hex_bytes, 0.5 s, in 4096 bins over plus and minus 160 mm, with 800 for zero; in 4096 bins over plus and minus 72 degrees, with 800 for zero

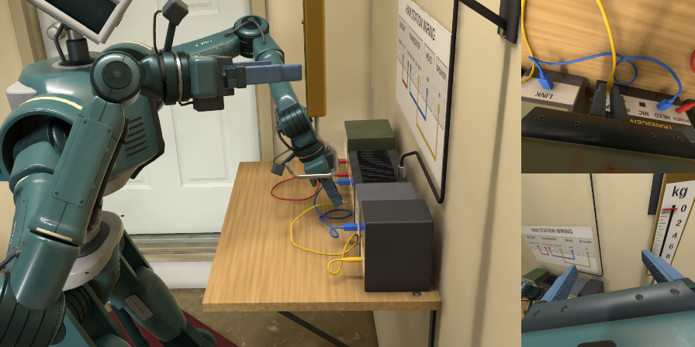R 9 189 762, 95 7 29, 30 -17 -94, 110. L 134 597 1182, 42 91 -3, 8 0 100, 8. Base. Camera 655, -3 40 91, 100 6 0

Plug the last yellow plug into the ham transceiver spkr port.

8008008008008008000007A081084880585F7FFFF0800800800
